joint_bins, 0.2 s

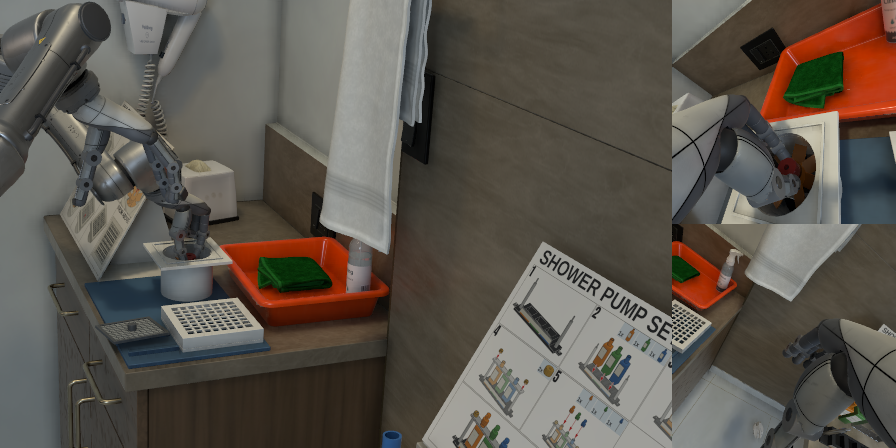R joints 59 76 -23 114 -105 94 -135, 553 -294 362, 0 0 -100, 100 0 0, 104, tips 9 -10 133, 25 112 135, 7 113 135, -11 113 131. L joints 82 41 -98 90 52 -74 114, 760 167 86, 0 0 -100, -82 -57 0, 9, tips 16 -33 134, 16 -68 135, 7 -49 68, -11 -46 61. Torso joints 715. Base. Camera 293 -1726 818, 35 88 -32, 93 -35 6

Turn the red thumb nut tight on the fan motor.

128 128 128 128 128 128 128 255 128 128 128 128 128 128 128 128 128 128 128 128 128 129 128 129 128 128 128 0 128 128 128 128 128 128 128 128 128 128 128 128 128 128 128 128
